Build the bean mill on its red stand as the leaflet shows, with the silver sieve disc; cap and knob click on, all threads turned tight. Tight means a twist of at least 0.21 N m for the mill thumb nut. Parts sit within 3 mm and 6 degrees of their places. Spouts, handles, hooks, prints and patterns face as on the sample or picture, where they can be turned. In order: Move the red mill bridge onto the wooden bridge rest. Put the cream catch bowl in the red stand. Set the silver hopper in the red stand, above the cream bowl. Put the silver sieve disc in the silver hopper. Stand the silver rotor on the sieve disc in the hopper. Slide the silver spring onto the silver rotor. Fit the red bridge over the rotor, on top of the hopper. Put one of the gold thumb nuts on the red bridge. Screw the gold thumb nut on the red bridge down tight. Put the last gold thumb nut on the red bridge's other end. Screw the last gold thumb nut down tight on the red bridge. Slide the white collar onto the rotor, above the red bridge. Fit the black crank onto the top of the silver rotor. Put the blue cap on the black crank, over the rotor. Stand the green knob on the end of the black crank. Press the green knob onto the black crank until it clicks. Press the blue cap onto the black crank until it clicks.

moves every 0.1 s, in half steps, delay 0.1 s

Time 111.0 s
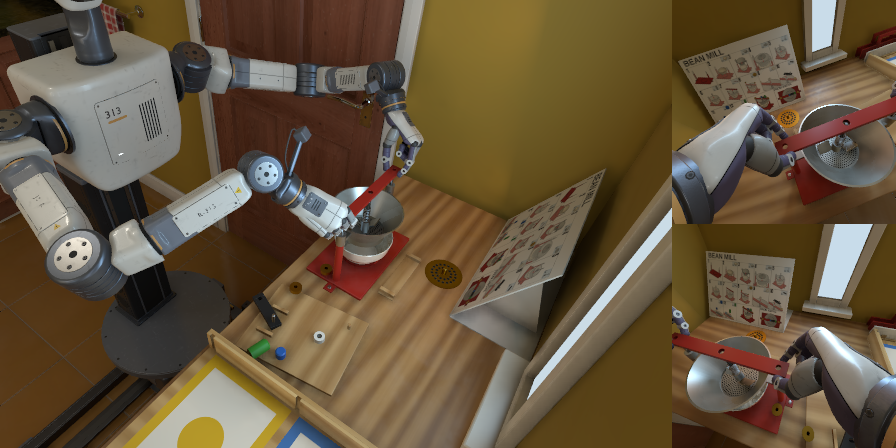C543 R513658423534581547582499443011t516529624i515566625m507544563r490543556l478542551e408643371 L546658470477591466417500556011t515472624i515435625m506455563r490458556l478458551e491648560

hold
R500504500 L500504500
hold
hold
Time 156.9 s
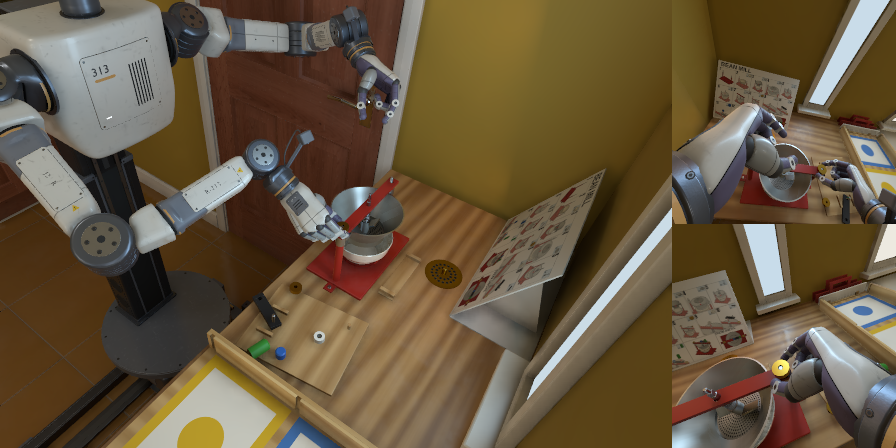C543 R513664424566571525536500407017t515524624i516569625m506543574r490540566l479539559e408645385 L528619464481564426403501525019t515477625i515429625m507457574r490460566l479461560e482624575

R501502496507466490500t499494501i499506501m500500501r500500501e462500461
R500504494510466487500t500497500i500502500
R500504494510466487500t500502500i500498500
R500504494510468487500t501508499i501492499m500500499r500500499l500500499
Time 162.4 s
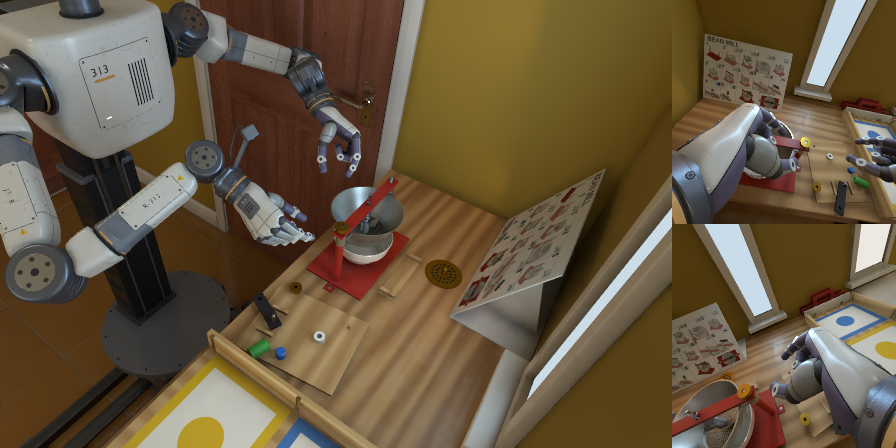C543 R492649406575561527535499406025t515519625i515574625m507543574r490540566l479539559e389650372 L507645445488570430402500518024t515480625i515425625m507457574r490460566l479461560e484638563

R429468419498464506500e376444426 L439590447513490498500
R440472431499470504500e395448446 L449594449511492499500
R453478448499478504500e419456464 L460602452509492499500
R472486470499486502500e450470480 L474608456506494500500
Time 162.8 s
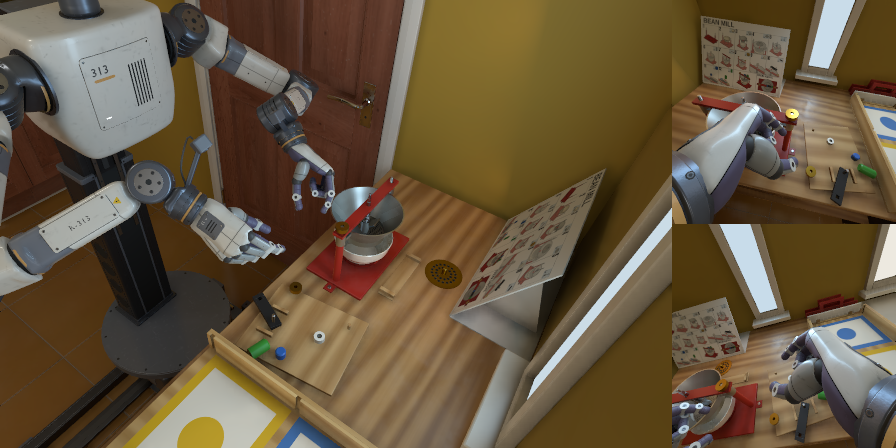C543 R478643392565564542555499416025t515519625i515574625m507543574r490540566l479539559e365640357 L496663435493576435401500511024t515480625i515425625m507457574r490460566l479461560e482652550

R486492483 L483612459504496499500
R495498494500496500500 L486612458504496499500
L486606458
L487586460503498499500e475534465
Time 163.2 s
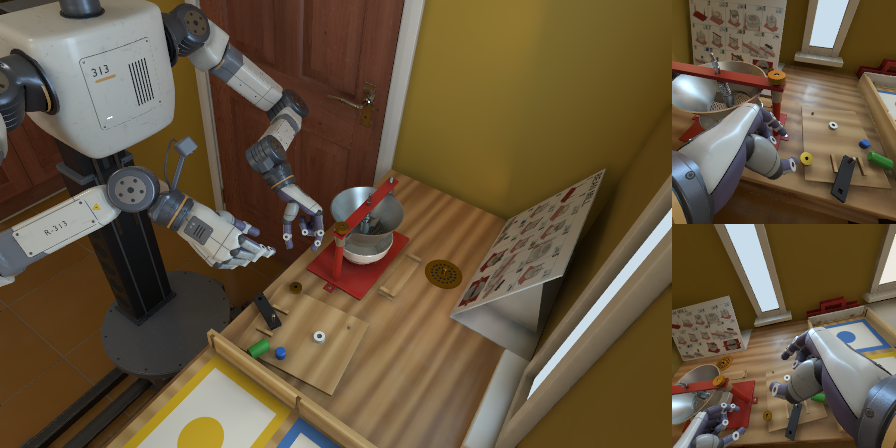C543 R475641389562564545559499419025t515519625i515574625m507543574r490540566l479539559e358636355 L492686426495578437400500508024t515480625i515425625m507457574r490460566l479461560e476663541

L493560469
L498532480
R502500501 L499518489
L501506496
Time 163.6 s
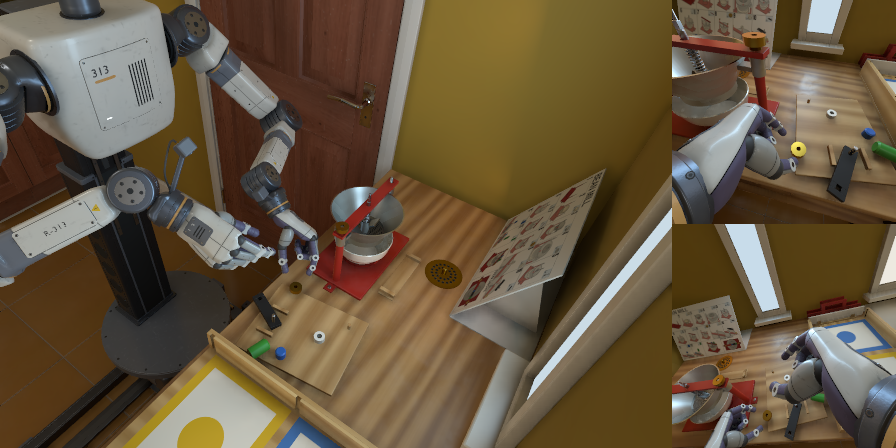C543 R475642389562564545559499419025t515519625i515574625m507543574r490540566l479539559e358636354 L490697420496578438400501508024t515480625i515425625m507457574r490460566l479461560e471668535

hold
hold
L500512492501500503500
L500524481
L499530477
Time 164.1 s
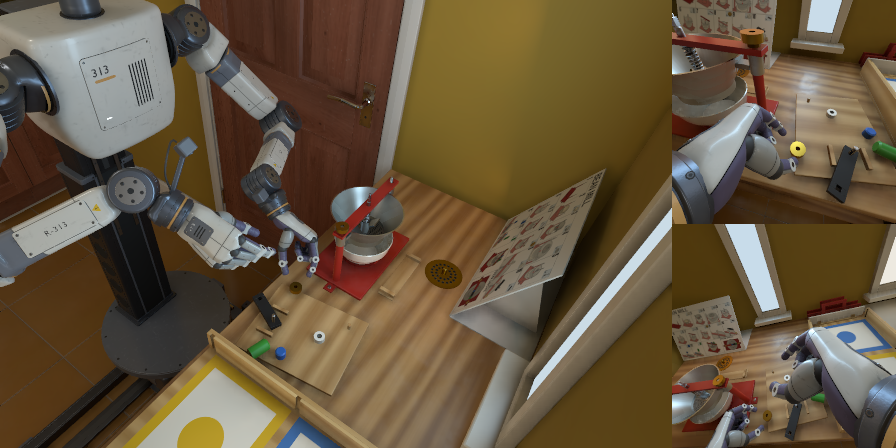C543 R475642389562564545559499419025t515519625i515574625m507543574r490540566l479539559e358636354 L490698420495579438400500507024t515480625i515425625m507457574r490460566l479461560e471669534

L498528479t500496500i500504500
L499524483t501494499m500500499
L498516487t500497500i500504500m499500500
L500510494t500496499
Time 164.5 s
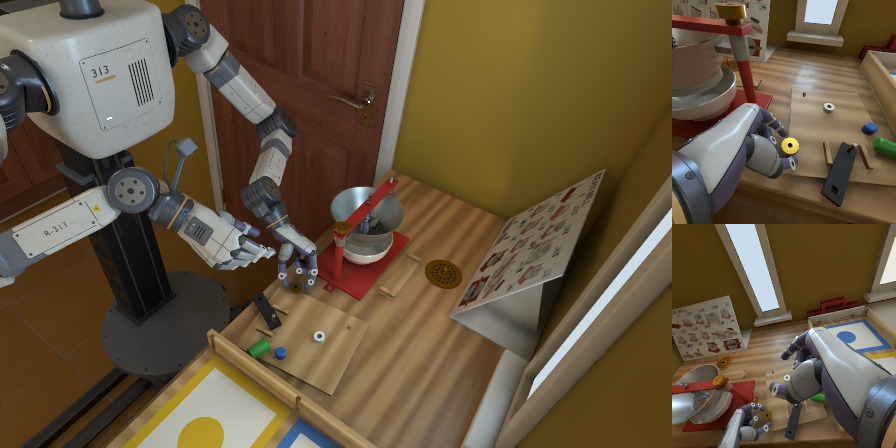C543 R475642389562564545559499419025t515519625i515574625m507543574r490540566l479539559e358636354 L490704415495579438400499508020t515477624i515428625m507457574r490460566l479461560e469671530

Lt500501500i500499500
Li500501500
L500500500t500497500i500504500
hold
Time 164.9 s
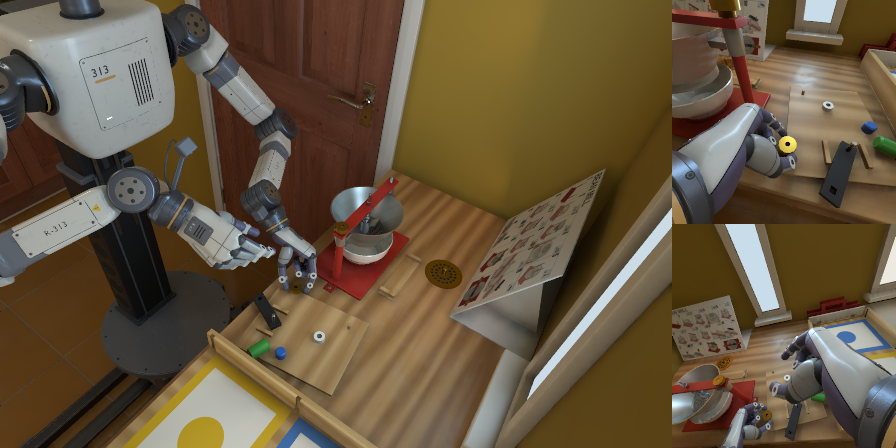C543 R475642389562564545559499419025t515519625i515574625m507543574r490540566l479539559e358636354 L490705414495579438400499508018t515476624i515429625m506457574r490460566l479461560e468672529

Li500505500
Lt500501500i499500500
Lt500496499i500504499m501500499l500500499
Lt500492498i501508498m501500497r500500497l500500497
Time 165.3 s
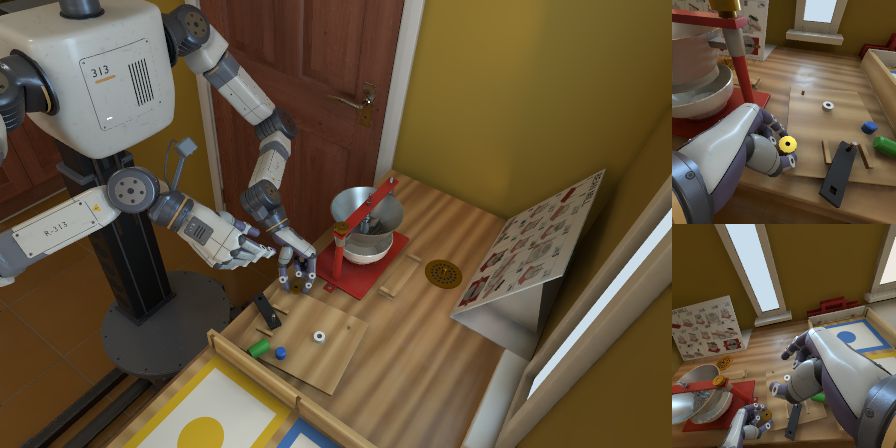C543 R475642389562564545559499419025t515519625i515574625m507543574r490540566l479539559e358636354 L490705414495579439400499508015t516474624i515432626m506457574r490460566l479461560e468672529

Lt500490498i501510498
Lt500492498i501507498m500500497r500500497l501500497
Lt500494499i501505499m500500497r500500497l501499498
Lt500496499i501503499m500500497l501499498
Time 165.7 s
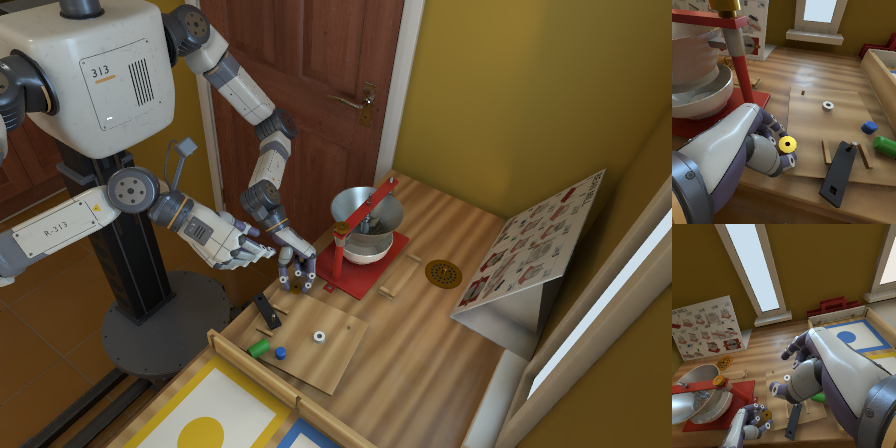C543 R475642389562564545559499419025t515519625i515574625m507543574r490540566l479539559e358636354 L490705414495579439400499508013t515473624i515433625m507457570r490460562l479461556e468672529

Lm500500497r500499497l500499498
Li500504499
L500494500m500499499
L500484500e509492499
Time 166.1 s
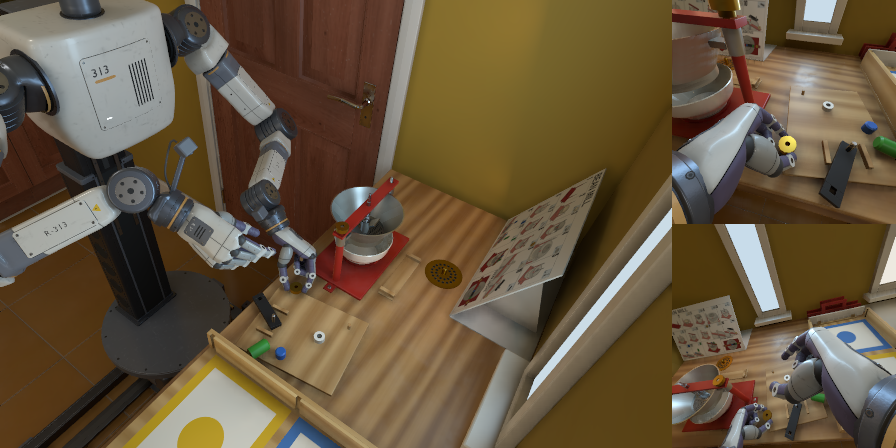C543 R475642389562564545559499419025t515519625i515574625m507543574r490540566l479539559e358636354 L490705414495579439400499508013t515473624i515433625m507457567r490459560l479460554e468672529

L503464505e516486501
L505440512500498500500e521480507
L511420526500496500500i501505499e525476514
L516408543500494500500t500494499i501506499m500500499r500499499e528472525
